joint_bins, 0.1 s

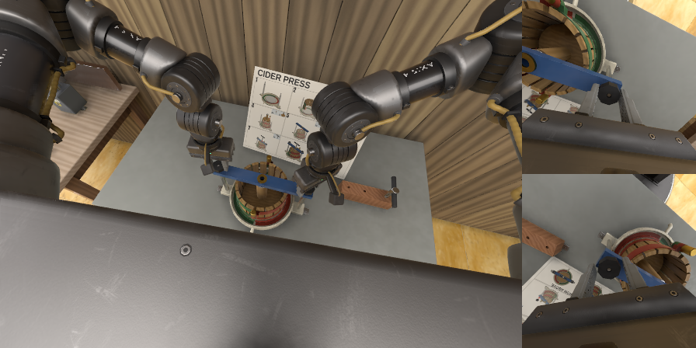R joints 96 8 -113 127 -69 -8 167, 361 -86 960, 0 0 -100, -63 78 0, 47. L joints 98 25 -118 129 -67 -9 -168, 389 188 961, 0 0 -100, -3 100 0, 36. Torso joints 820. Base. Camera 113 11 1496, 45 8 -89, 17 -99 0

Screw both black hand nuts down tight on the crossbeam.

129 127 126 128 130 127 121 111 127 130 128 128 129 127 135 111 129 128 128 128
